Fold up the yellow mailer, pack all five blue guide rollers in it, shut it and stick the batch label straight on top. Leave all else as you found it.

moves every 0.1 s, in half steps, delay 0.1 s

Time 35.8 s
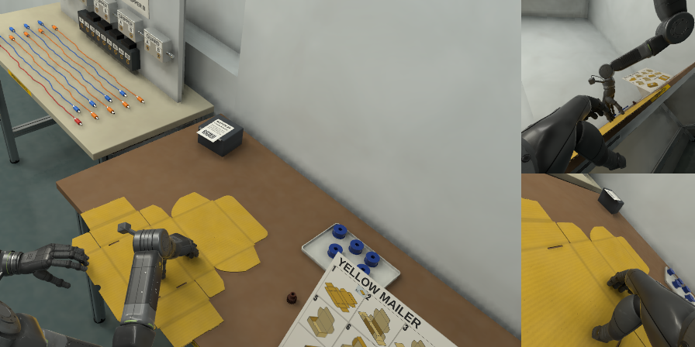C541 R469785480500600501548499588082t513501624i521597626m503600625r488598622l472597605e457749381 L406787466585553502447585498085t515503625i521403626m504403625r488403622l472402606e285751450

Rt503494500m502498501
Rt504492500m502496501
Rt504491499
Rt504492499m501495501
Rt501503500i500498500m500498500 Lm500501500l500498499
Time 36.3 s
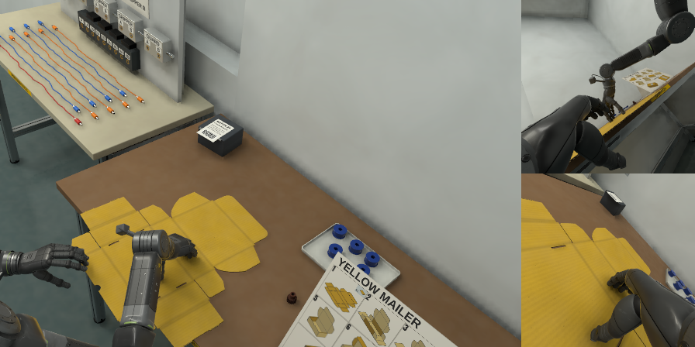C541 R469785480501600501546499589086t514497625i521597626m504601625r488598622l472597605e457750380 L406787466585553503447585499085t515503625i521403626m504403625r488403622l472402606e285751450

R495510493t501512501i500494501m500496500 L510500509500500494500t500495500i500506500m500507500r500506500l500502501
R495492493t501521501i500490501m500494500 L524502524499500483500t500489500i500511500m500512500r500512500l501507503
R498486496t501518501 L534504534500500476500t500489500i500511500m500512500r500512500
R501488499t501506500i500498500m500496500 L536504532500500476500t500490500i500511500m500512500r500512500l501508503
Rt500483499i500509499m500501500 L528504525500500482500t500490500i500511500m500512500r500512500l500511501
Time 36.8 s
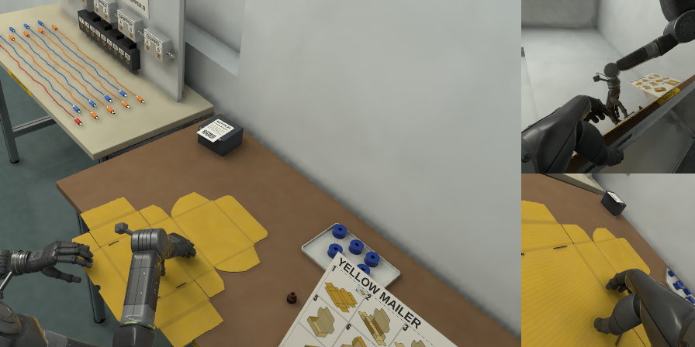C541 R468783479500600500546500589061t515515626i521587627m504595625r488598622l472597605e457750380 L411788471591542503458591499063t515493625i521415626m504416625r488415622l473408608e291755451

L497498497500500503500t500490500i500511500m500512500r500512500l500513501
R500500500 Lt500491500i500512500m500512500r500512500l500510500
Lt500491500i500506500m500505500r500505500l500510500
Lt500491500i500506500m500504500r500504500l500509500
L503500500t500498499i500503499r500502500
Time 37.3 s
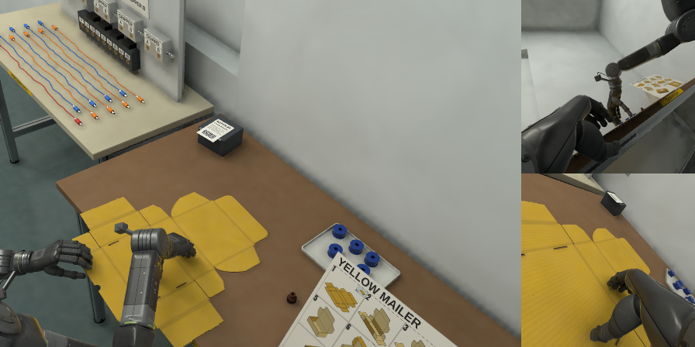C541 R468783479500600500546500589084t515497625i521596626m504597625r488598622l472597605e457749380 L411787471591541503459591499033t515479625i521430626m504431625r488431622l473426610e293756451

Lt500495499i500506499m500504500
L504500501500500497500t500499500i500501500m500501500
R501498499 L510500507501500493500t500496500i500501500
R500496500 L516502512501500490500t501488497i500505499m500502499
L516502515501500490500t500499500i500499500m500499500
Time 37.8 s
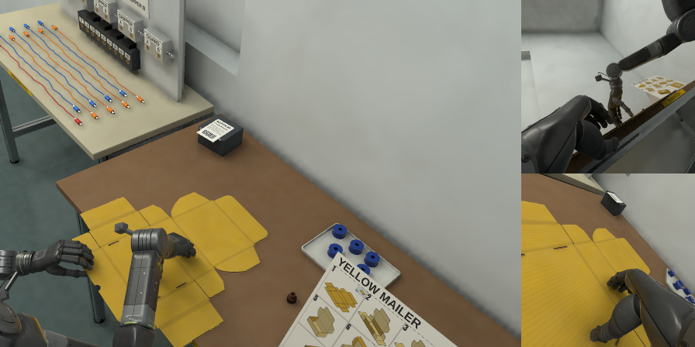C541 R468783479500600500546500589084t515497625i521596626m504597625r488598622l472597605e457749379 L413788472592538503462592499024t515473624i521434625m504434625r488433622l473430610e295757451

R501498501 L512502511500500492500
hold
hold
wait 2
Lt500499500i500501500m500501500r500502500l500502500
Lt500496500i500504500m500505500r500505500l500505500
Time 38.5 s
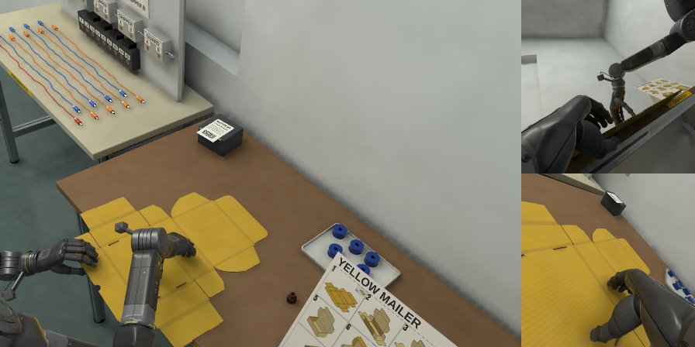C541 R468783479500600500546500589084t515497625i521596626m504597625r488598622l472597605e457749380 L415788474594534503466594499024t515473624i521433625m504433625r488433622l473430610e299759452

Lr500505500
Lt500496500i500504500m500505500r500505500l500506500
Lt500496500i500504500m500505500r500505500l500506500
Li500504500m500505500r500505500l500506500
Lt500496500i500504500m500505500r500505500l500506500
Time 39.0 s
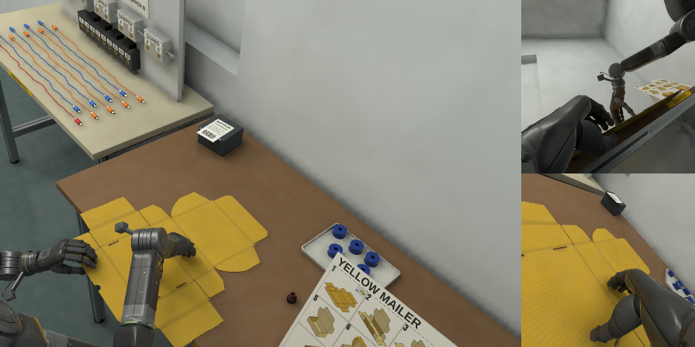C541 R468783479500600500546500589084t515497625i521596626m504597625r488598622l472597605e457749380 L415788474594534503466594499012t515467624i521439625m504440625r488440622l472439610e299759452

Lt500496500i500504500m500505500r500505500l500506500
Lt500496500i500504500m500505500r500505500l500506500
Lt500496500i500505500m500505500r500505500
Lt500496500i500505500m500500499
Lt499500500i500505500m500499499r500501499
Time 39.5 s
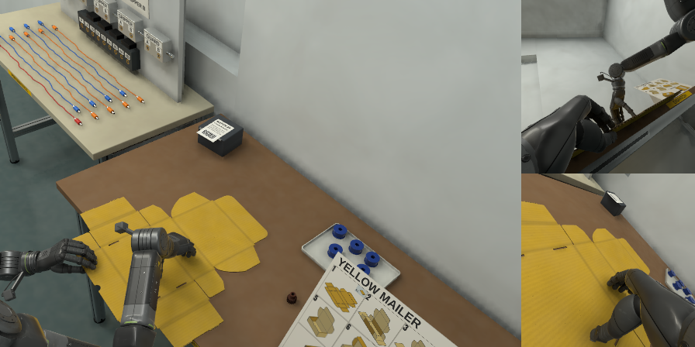C541 R468783479500600500546500589084t515497625i521596626m504597625r488598622l472597605e457749380 L415788474594534503466594499002t515463625i521445626m504446626r487447622l472447610e299759452

Lt501488496i500505498m500504498r500503499l500502500
Lt503474488i499512494m500509497r501504498
Lt505463480i498518490m501512495r501505498
Lr501506497
Lt504466482i497519491
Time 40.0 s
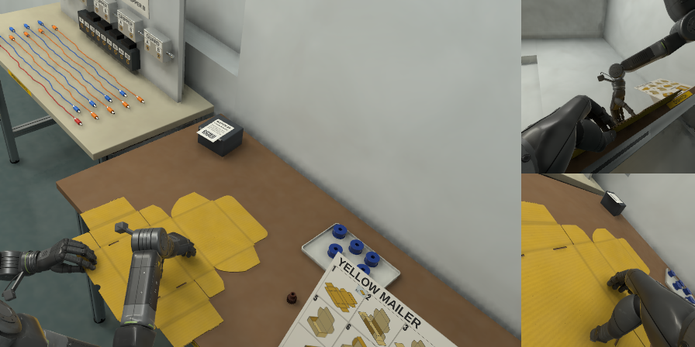C541 R468783479500600500546500589084t515497625i521596626m504597625r488598622l472597605e457749380 L415787474594533503467594500000t516460624i523447625m504447625r488448622l472449610e299759452

Li495518491
Lr501505498
L500502497
L500502494497498503500
L497502489497496503500
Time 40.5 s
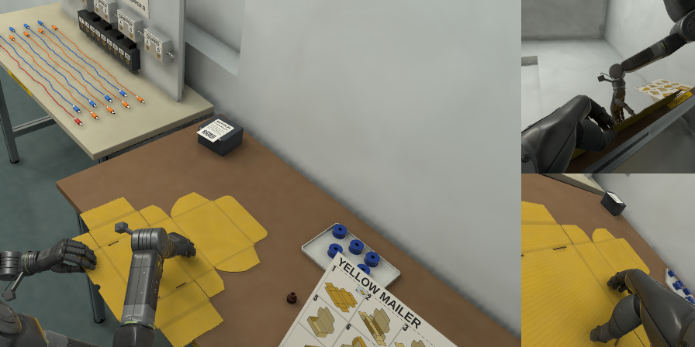C541 R468783479500600500546500589084t515497625i521596626m504597625r488598622l472597605e457749380 L415787474594533503467594500000t516459624i522446625m505446625r488448622l472449610e299759452

L493502483500494503500t504467482i498519490m500512494
L491504481500494503500
L491502481499494501500
L492502485499494501500
L497502489
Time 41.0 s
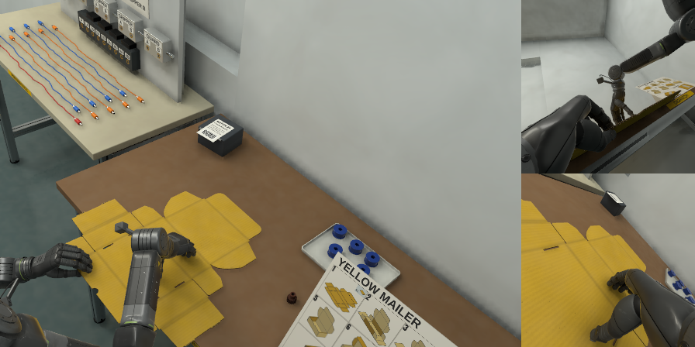C541 R468783479500600500546500589084t515497625i521596626m504597625r488598622l472597605e457749380 L413787470594533508467595498000t516459624i518447624m505447625r488448622l472449610e297759446

L498504493
hold
hold
hold
R502510504500498500500 Lt502479491i501511495m500508496r500503499
R503520508 Lt500496499i500502500m500501500r500501500
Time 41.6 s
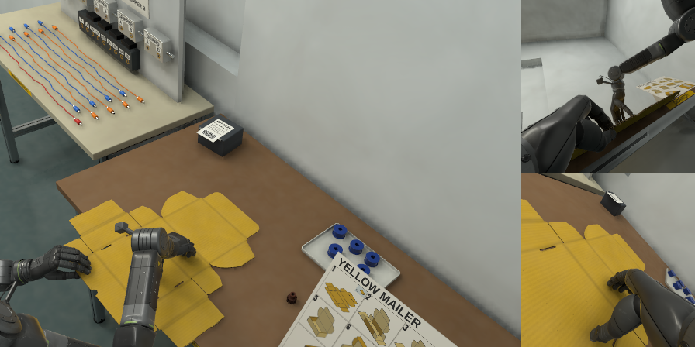C541 R468783479500600500546500589084t515497625i521596626m504597625r488598622l472597605e457749380 L413787469594533509468595498000t516459624i518447624m505447625r488448622l472449610e297759444

R502524507500498500500 Lt500501500i500499500m500499500r500499500l500499500
R500524503 L501502499499500504500t500501500i500499500m500499500r500498500l500498500
R499526499m500503501 L506498503498502514500t500501499i500498499m500498499r500498499l500497500
R500528497m500504501 L510494507497504524500t500501500i499498500m500498500r500498500l500497500
L513494509497506527500t500507500i500492500m500492500r501491500l500491500
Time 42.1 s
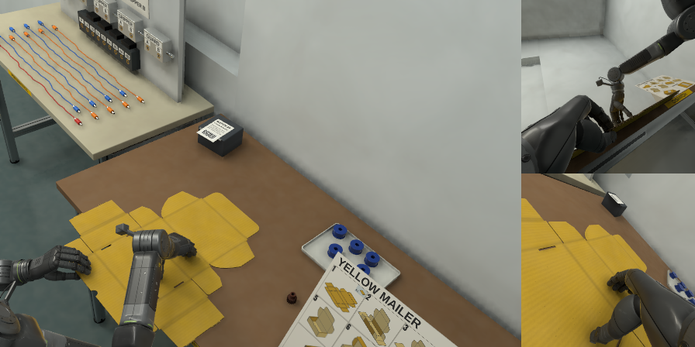C541 R468785480501600501545499589085t515495624i521596626m504594624r488598622l472597605e457749381 L413788469593536508464593497003t515463624i518445625m505444625r487446622l472447610e296758445

Rt501503500m501506501 L513494509498506523500t500514500i501486501m500491500r501489500l499484500
L510496507499504516500t500521499i502483501m499487500r500485500l499481500
Rt501504500m501507502 L507494504499502510500t500520500i501482501m499486500r500485500l500480500
Rm501508502 L504476501t500515500i502484500m499482500r500481500l501484500
Rt501505501m501509502 L501456501i501490500r500487500l502490499
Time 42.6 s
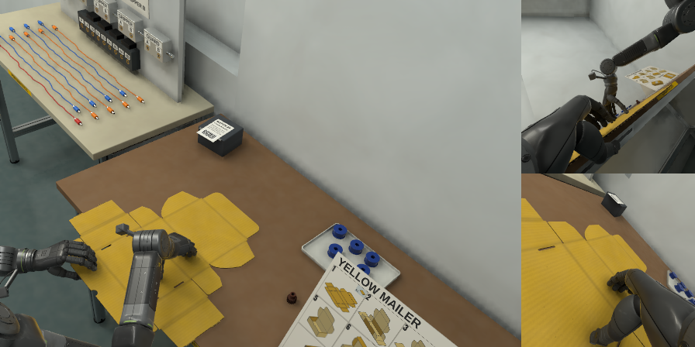C541 R468785481501600501545498589085t515494624i521597626m504593624r488598622l472597605e457749381 L414787470585552504448585497041t515483624i519426626m505429625r488429622l471425610e292755453

Rt501506501m501510501 L504440504500498503500m500492500r500492500l501494499
Rm501510501 L513432509500496506500
Rt501506501m501511501 L524432519500494508500
L537440528499490513500t499495501l500499500
Rt501506502 L549456536498480520500t498492501
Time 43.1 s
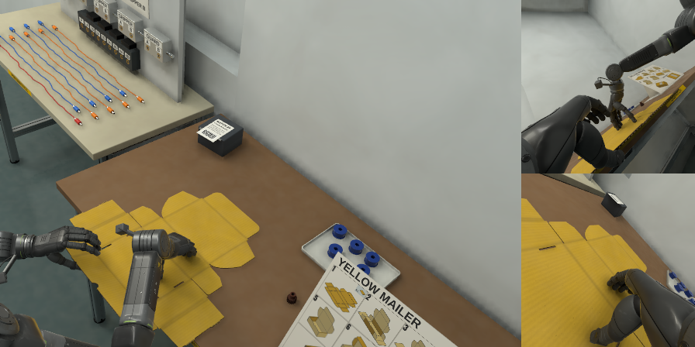C541 R468785481501600501545498589086t515495624i521597626m504597625r488598622l472597605e457749381 L416773472583556506444583496066t516497624i520416626m504416625r488416622l473414609e289752457

L556468542496470529500t498490501
L559484545493466532500t499486501
Rt499504501m501503501 L560498546493468532500t499485500
Rm501502500 L556512545492472530500t499485500
Rt499503500m501501500 L549522539491476527500t500487500
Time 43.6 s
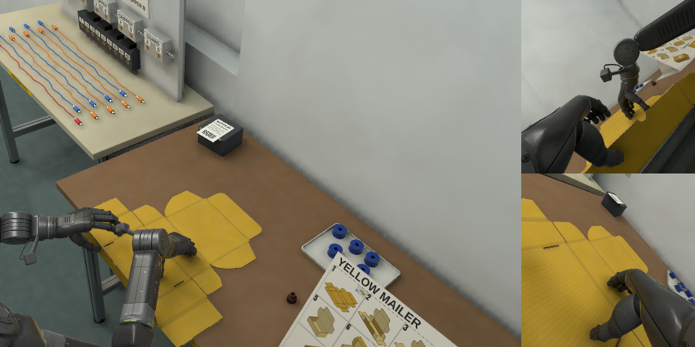C541 R468785481501600501545499589085t516498625i521597626m504601626r488598622l472597605e457749381 L427767483564574520430567477064t515495625i520416626m504416625r488416622l472413609e303759461

Rm501500500 L540528533490480526500
Rt499503500m501499501 L533528527490484526500t500489499
Rt498503500m502498501 L524522519494490519500
Rt498502500 L513514509496494510500e523502507
Rm502496501 L500502500500492503500e505504488
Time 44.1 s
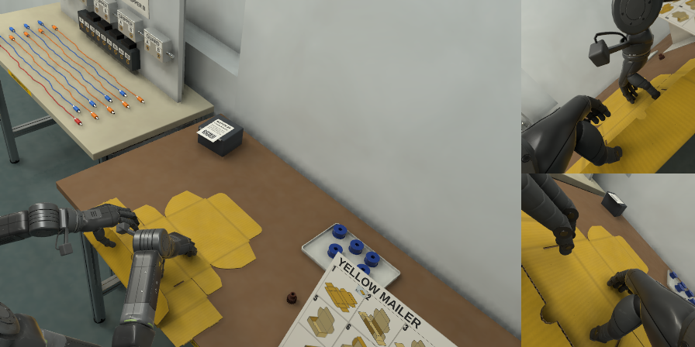C541 R468785481501600501545499589086t516498625i521597626m504601625r488598622l472597605e457749381 L435773490542588522422547459059t515490624i520416626m504416625r488416622l472413609e321763462

L488490492501486499500
Rt497502500m501495501 L471484485497486503500t500494500
Rm501495501 L458484478493488510500t500497500
Rm501494501 L452496478491490516500t500499500
L452508481490492518500t500502500
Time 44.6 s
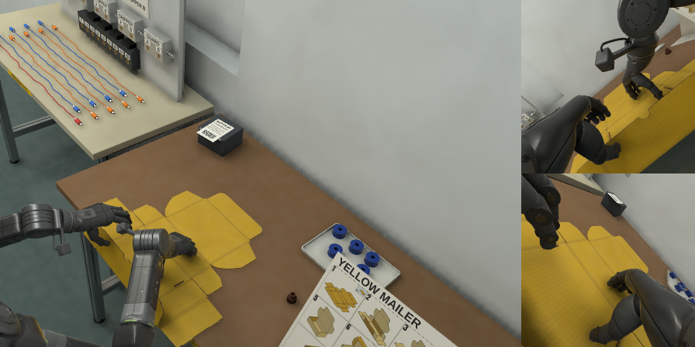C541 R469785481501600501545499589086t516497624i521597626m504600625r488598622l472597605e457749381 L429769487536590523425543450052t515483624i520416626m504416625r488416622l472413609e320765457

Rm502493501 L456518490492494515500t500503500
R497526492t496503501m502492501 L456514501493498510500t500505501
R497512492 L456474525493500507500t500505501
R497496492m501491501 L456434555490502505500t500504500
R500484494 L458432589479504505500
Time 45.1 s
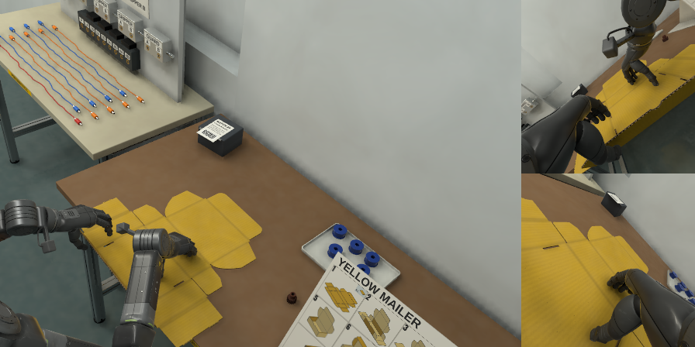C541 R468785481500600501545499589084t515498625i521597626m505599625r488598622l472597605e457749381 L416770486526595517423531444057t515488625i520416626m504416625r488416622l473413609e314764456

R494476497499498501500t501499500 L459452611465504506500
R464482495500490500500t502498500m499503500 L462464622459504506500t500501500
R431496489500482500500m499505500 L474470622458504505500
R414502485500476500500t502498499m499505499 L517482612459504504500
R417504484500478500500 L559496596465504503500
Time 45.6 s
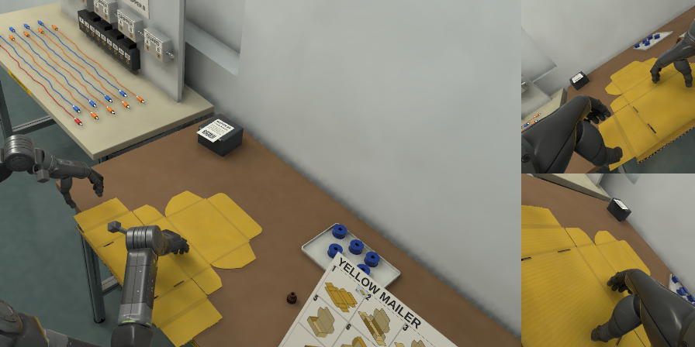C541 R461781479500600500539500592082t514498625i521597626m504594626r488598622l472597605e456750379 L405757513522597489420511441060t515491624i520416626m504416625r488416622l473413609e311753482

R434512486499486501500 L557502557479504503500
R454518491 L526500518
R473512494501498501500
hold
hold
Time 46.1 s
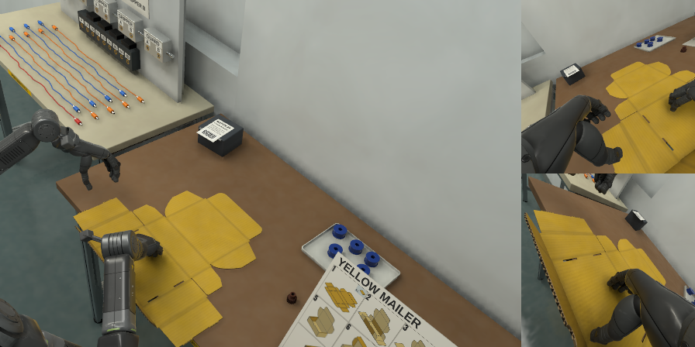C541 R446784476500600500529500596085t515497624i521597626m504597625r488598622l472597605e452754377 L413757526520594472418500442060t515491624i520416626m504416625r488416622l473413609e323748493

hold
hold
hold
hold
L500500494
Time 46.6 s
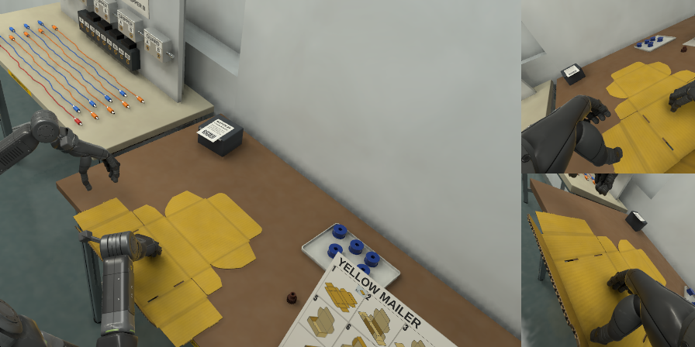C541 R446784476500600500529500596085t515497624i521597626m504597625r488598622l472597605e452754377 L413757526520594472419500442060t515491624i520416626m504416625r488416622l473413609e323748492

hold
L500498497
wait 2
R502498507500504500500 L508492510500504500500
R504498514500508500500 L514486518500508500500
L512488516
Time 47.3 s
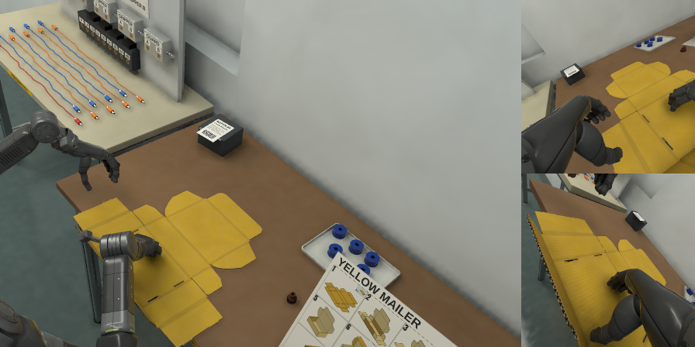C541 R446784477500600500530500596085t515497624i521597626m504597625r488598622l472597605e452754377 L414757526520594472418500443060t515491624i520416626m504416625r488416622l473413609e324748493

hold
hold
R500498497 L500498494
hold
hold
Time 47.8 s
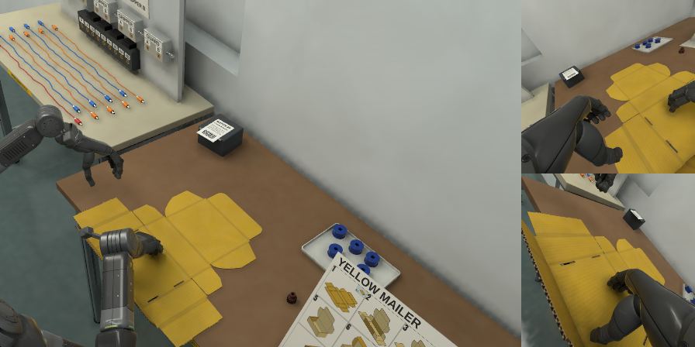C541 R446784478500600500532500595085t515497624i521597626m504597625r488598622l472597605e451754379 L415755528519594471417500445060t515491624i520416626m504416625r488416622l473413609e326746495

hold
R499498499
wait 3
R500500497501500499500
R500506497504500496500
R498508496508500491500
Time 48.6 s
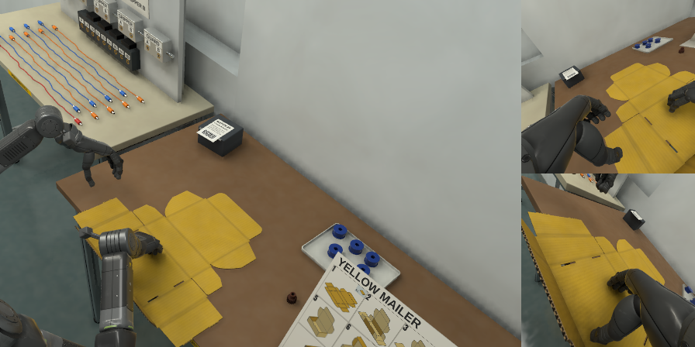C541 R446785478501600501532499595085t515497624i521597626m504597625r488598622l472597605e451754379 L415756528519594471417500445060t515491624i520416626m504416625r488416622l473413609e325747495

R497508492513502485500
R495510490519500476500t500501501
R494512489523500472500t500502501m500501501
R494514489525500469500t501502501
R497518489527500470500
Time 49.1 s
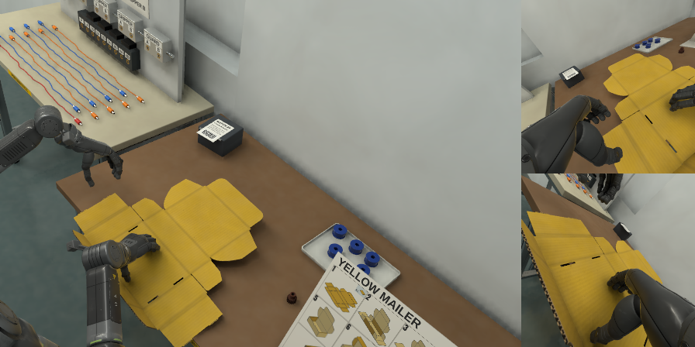C541 R445784478518597517530478593086t514495624i521597626m504596625r488598622l472597605e448757373 L415755528519594471417500445060t515491624i520416626m504416625r488416622l473413609e325746495

R498520490527500470500t501503501
R498522490525500469500
R500522492527500467500m500502501
R500524492527500467500t502503500
R501524493525500469500
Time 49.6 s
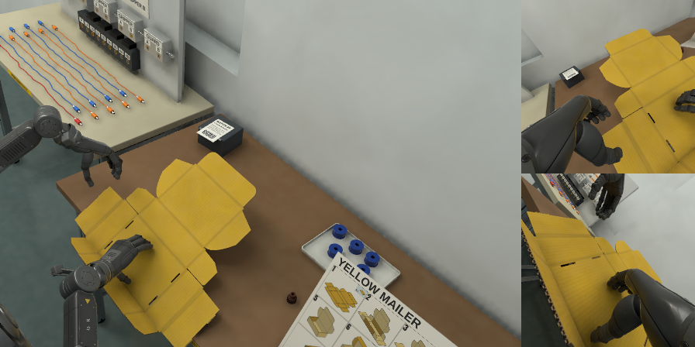C541 R443783477542582539521449583085t514496625i521597626m503596625r488598622l472597605e439762362 L414755528519594472417501445060t515491624i520416626m504416625r488416622l473413609e325747495

R505524494525500469500t503503500m501502500
R507524495525500469500
R506524497524500470500t504503500
R507522498523500475500m501499501
R507520501520498478500t504501500m502498501
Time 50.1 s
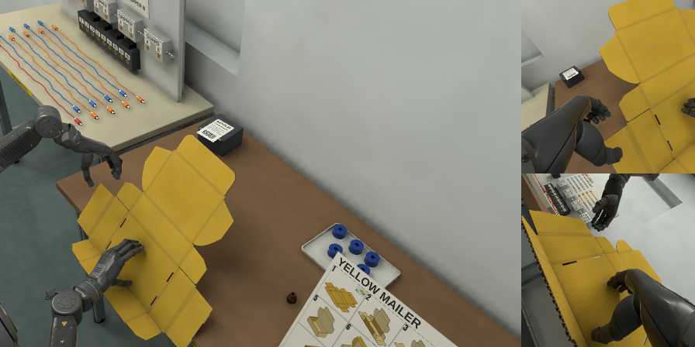C541 R442783475561557555505428569084t514498624i521597626m503600625r488598622l472597605e428765355 L414755528519594472417501445060t515491624i520416626m504416625r488416622l473413609e326747495

R510516504513498485500m502497501
R512514505507500493500t505500501
Rt505499501m502496501
Rm502495501
Rt506499501
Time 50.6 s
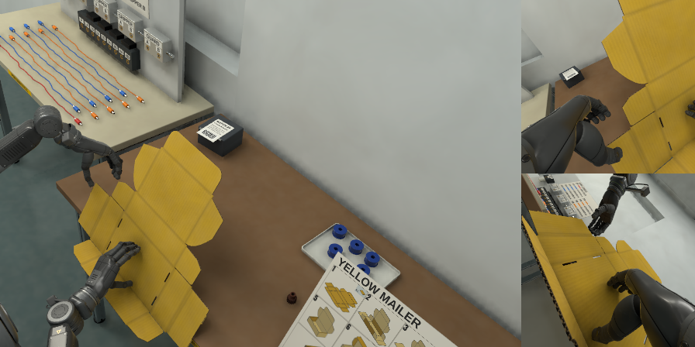C541 R441784474565547559499422563084t513499624i521597626m504599625r488598622l472597605e428765354 L415755528519594472417501445060t515491624i520416626m504416625r488416622l473413609e326746495

Rm502495501e516496506 L519506490t500499500m500501500r500502500l500502500
R513512504t507499501m501495501 L550514472t501492500i500503500m500502500
R511510502t507499500 L554512455t500498500i501501500l500502500
L531502447t500494500i500503500m500502500
Rm500496500 L498490452501502501500t500502500i500501500m500501500
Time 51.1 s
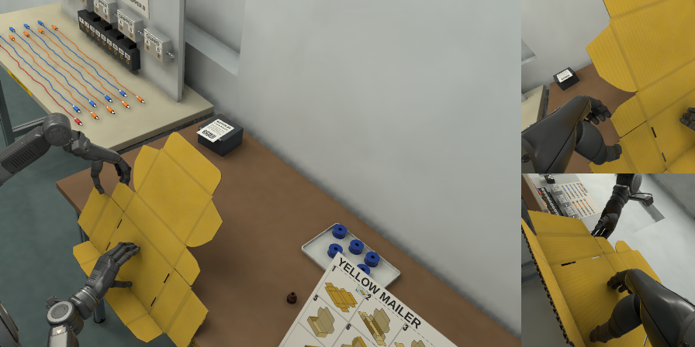C541 R441784474565547559499423563085t516496625i521597626m505597625r488598622l472597605e429765355 L422757521519594471417500445054t515487624i521417626m504417626r488417622l473416609e330748493

L475482462504504504500
Rm499497500 L470470459510504507500
Rt503502501 L477460447515504508500
R511508502500500500500t503503501m499498501 L495456437518506510500
R511508502 L515460433519506512500
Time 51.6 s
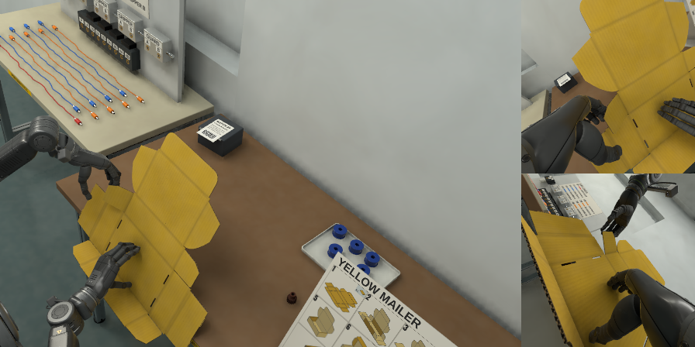C541 R441784474565547560498422563086t517494624i521597626m505595625r488598622l472597605e429765355 L417750509514597479415501447055t515488624i520418626m504418626r488417622l473416609e327749492

Rt502504500m499499501 L532472437520506510500
L542486444520506510500i501500499
Rt501504500m499499501 L547502454521500503500i501500499
L549516463521490492500
Rt501505501m499499501 L545524474523486478500i501500500
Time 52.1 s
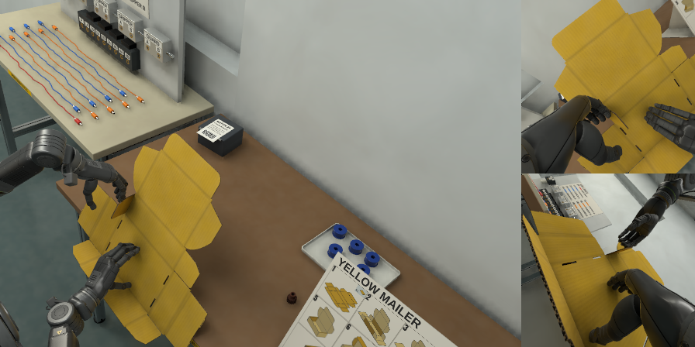C541 R441784474565547560498423563086t517495624i521597626m504596625r488598622l472597605e429765354 L425746495507600498414505449055t515488624i521419625m504418626r488417622l473416609e339747494

Rt500505501 L540528482524486468500
L532528491521488468500
Rt500505501 L527524497517490472500i500499501
R514506505t500505501m500499500 L520518502512494481500
L511510502507498490500i500498501
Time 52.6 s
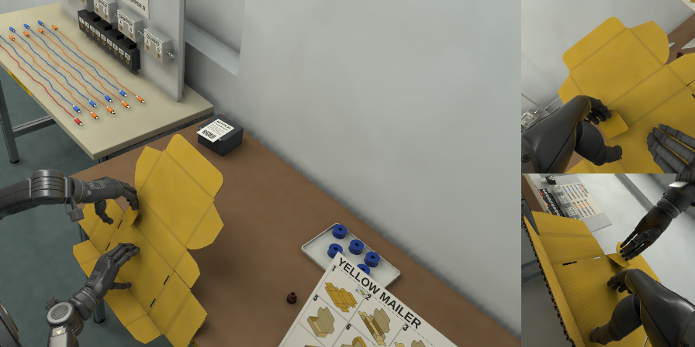C541 R441784474565548560498423564085t516496624i521597626m504597626r488598622l472597605e429765354 L434752493530594518425535444054t515488624i521419625m504418626r488417622l473416609e335755484

L500490503497502503500i500498500
Rt499505501m500499500 L489462503487506518500
L475432510478510534500
Rt499506501 L463408518471518547500
L466412520472534543500e560412589
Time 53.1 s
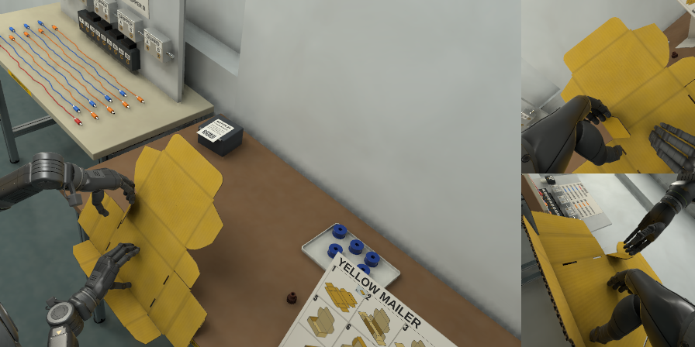C541 R441784474565548560499423563085t516496624i521597626m504597625r488598622l472597605e429765355 L430743493518598508419519445055t515488624i521418626m504418626r488417622l473416609e340752488

L481444518477552525500i500501500e502416585
Rt498506501 L491472519481564512500e475442561
R514504505 L498484517480568504500
L505488515482568502500
L509494517482566502500
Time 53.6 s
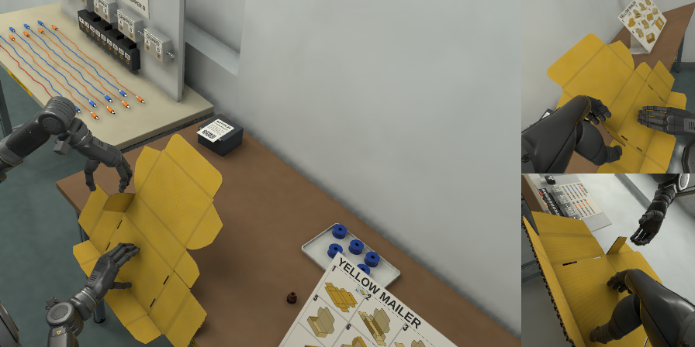C541 R441784474565548560499423563085t516496624i521597626m503597625r488598622l472597605e429765354 L425732497499599486401498490055t515488624i521418626m504418626r488417622l473416609e344736505

Rm501499501 L512502519482568502500
L515508519482568502500e535468512
R514504505 L518510519482568502500e534450522
L518512519482568502500e537436528
Rt498507500 L518512522482566502500e547430523
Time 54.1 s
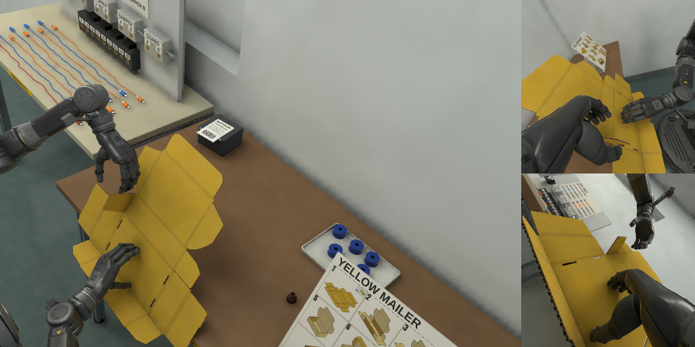C541 R441784474565548560499423563085t516496625i521597626m504597625r488598622l472597605e429765354 L428733501484595475414499551055t515488624i521418626m504418626r488417622l473416609e351727509

L518512519483566501500e560428514
R513504504t497507500 L515508516489552501500e554442503
L508504510494524500500e530472500
Rt497507501m501498500 Le506492500
L501500501500500500500
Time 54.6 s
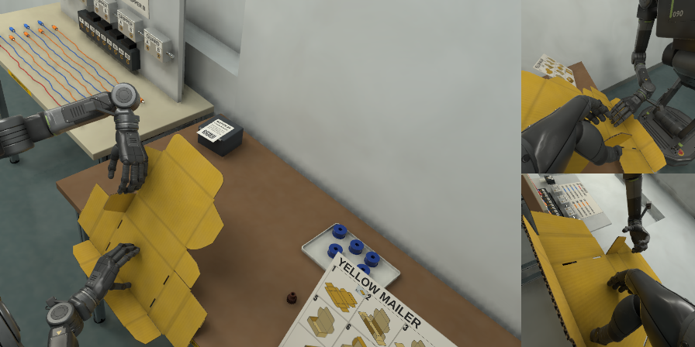C541 R441784474565548560499423563085t516496624i521597626m504597625r488598622l472597605e429765354 L430735504473592473441506581055t515488624i521418626m504418626r488417622l473416609e363712512

hold
hold
R514504505 L500518497499502501500t500494500i500506500m500506500r500506500l500506500e494502503
L495538493497506500500t500490500i500511500m500510500r500511500l500510500e489506503
L488554489t500491499i500505499m500503499r500506500l500506500e479518503
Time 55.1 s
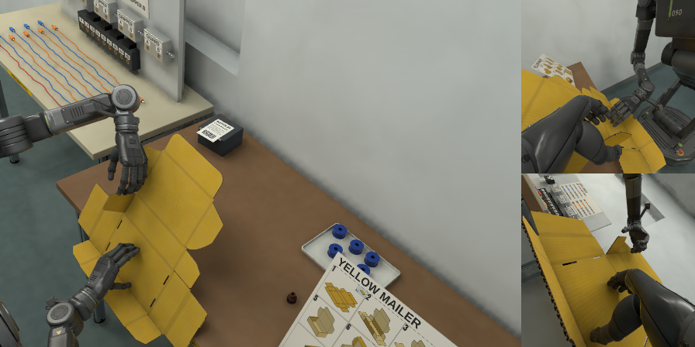C541 R441785474565548560499422563085t515496624i521597626m504597625r488598622l472597605e429765354 L429737504472592473443506582049t515485625i521421626m504421626r488421622l473419609e363712513

Rt497507502 L485560487t499500500i500501500m500501500r500501500l500501500
L484560485499500501500t500498500i500502500m500503500r500502500l500502500
Rm501497501 L488550486t501490498i499507499m500505499
R514504505 L492536490t500499500i500502500m500502500l500502500
Rt496507500 L497522494t500495500i500503500m500502500l500501500
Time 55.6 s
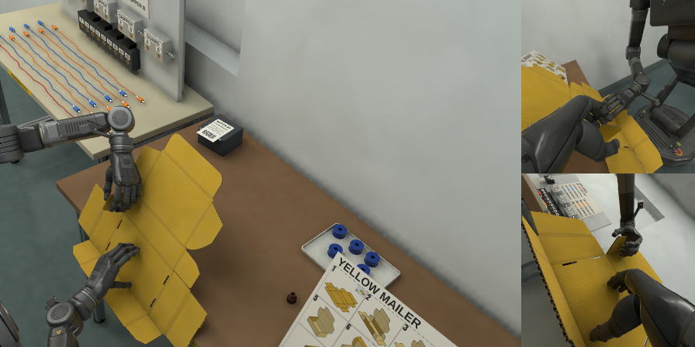C541 R441784474565548560499422563085t515497625i521597626m504597625r488598622l472597605e429765354 L425751500472592473444507582031t516475623i521430625m504428625r488427622l472426609e357718512

L500510497t501487497i500507499m500505499
L503504500t500501500i500499500m500501500
hold
Li500495501
hold
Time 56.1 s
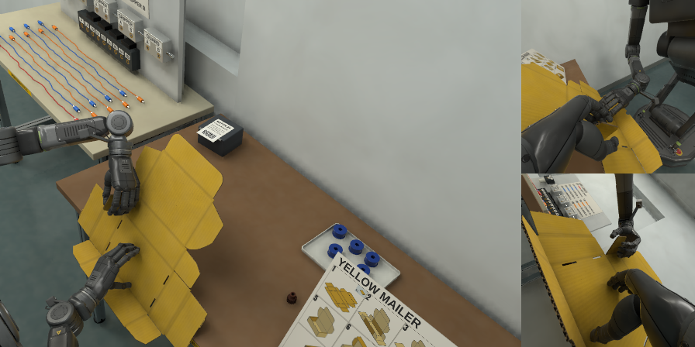C541 R441784474565548560499422563085t515496624i521597626m504597625r488598622l472597605e429765354 L425754499472592473444507582031t515475624i521429625m504429625r488428622l472426609e356720511

hold
L503500503
L504500504
Rt496508500
hold
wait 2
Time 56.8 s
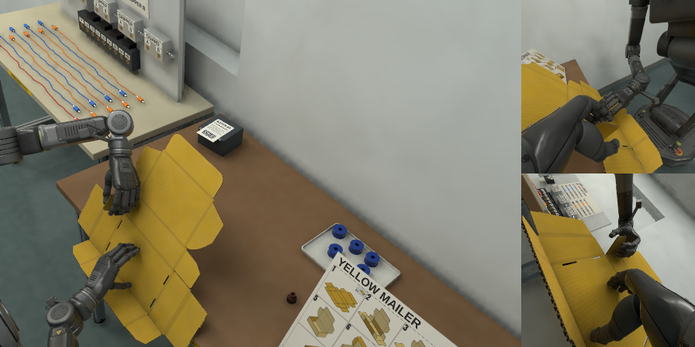C541 R441784474565548560499422563085t515496624i521597626m504597625r488598622l472597605e429765354 L425754500472592473444507582033t515477624i521429625m504429625r488428622l472426609e356720511

Lt500496500i500505500m500504500r500506500l500505500
Rt496508501
Lt500496500i500505500m500505500r500506500l500505500
Lt500497500i500505500m500505500r500506500l500505500
Lt500497500i500505500m500505500r500506500l500505500
Lt500497500i500506500m500505500r500506500l500505500
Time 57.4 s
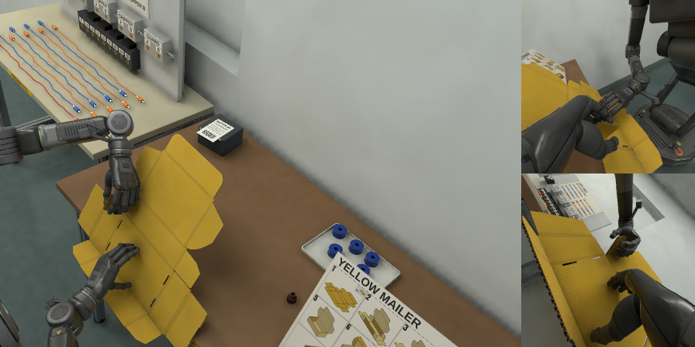C541 R441784474565548560499422563085t515497624i521597626m504597625r488598622l472597605e429765354 L425754500472592473444507582023t515473624i521435626m504435625r488435622l472432609e356720511

Lt500497500i500506500m500505500r500506500l500505500
Rt496509502 Lt500497500i500506500m500505500r500506500l500505500
Lt500497500i500506500m500505500r500506500l500505500
Lt500496500i500506500m500505500r500506500l500505500
R514504505t497508501 Lt500496500i500506499m500505500l501505500
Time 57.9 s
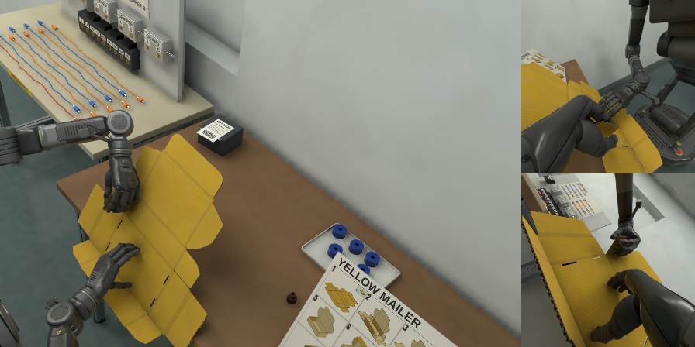C541 R441784474565548560499422563085t515497625i521597626m504597625r488598622l472597605e429765354 L425754500472592473444507582010t515469624i521444626m504443625r488445622l472440609e356720511

Lt499496500m500505500l501505500
Rt497508500 Lt500495499i500504499m500501500r500502499l500506500
Lt502482493i499509496m500503497r500504498l500505500
Lt504469485i498516492m500506495r501506497l501502499
Lt504467483i498518491m500507496r501506497l502504499
